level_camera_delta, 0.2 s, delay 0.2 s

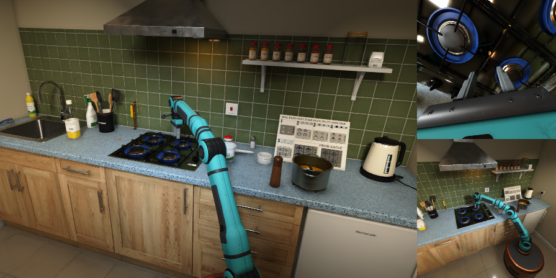R -192 614 1661, 0 100 -1, -45 0 89, 46. Base. Camera 720, 1 36 93, 100 -3 0

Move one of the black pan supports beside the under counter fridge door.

R497554500 B500500500
